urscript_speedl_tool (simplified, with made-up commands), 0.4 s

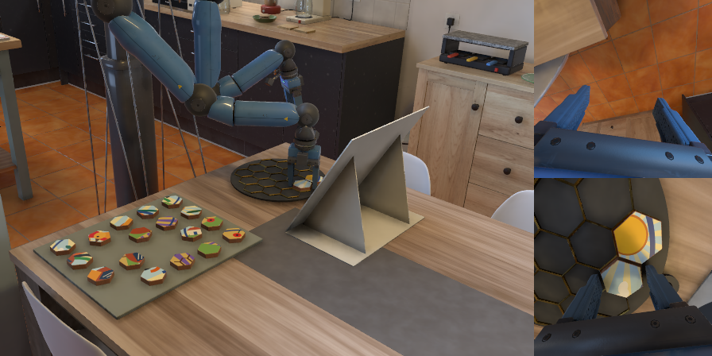R 133 797 1631, 0 100 0, 97 0 -23, 66. L 125 704 2102, 21 97 6, -29 0 96, 94. Base. Camera 1568, 1 43 90, 100 -3 0

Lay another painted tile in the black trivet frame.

right: speedl(in_tool([-0.019, -0.019, -0.062, 0.00, 0.00, 0.00]), a=5)
right: rq_move(76)
left: speedl(in_tool([0.000, 0.000, 0.000, 0.00, 0.00, 0.00]), a=5)
left: rq_move(0)
set_base([0.000, 0.000, 0.000])
